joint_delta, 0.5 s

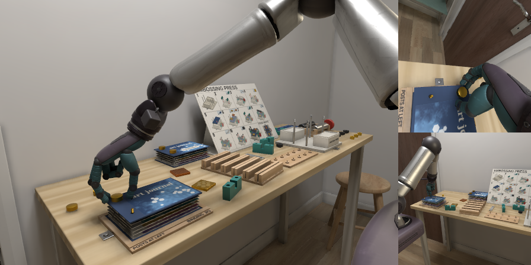R joints 20 44 50 96 -20 24 -26, 566 217 63, -1 0 -100, 59 81 0, 33, tips 15 23 124, 23 71 125, 6 71 125, -10 40 66, -21 39 60. Torso joints 585. Base. Camera 83 433 298, 71 -67 -21, -69 -72 -3

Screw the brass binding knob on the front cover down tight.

R547573584452487591356498t500500500i500498500m500499500r500500500l500500500 B500500500
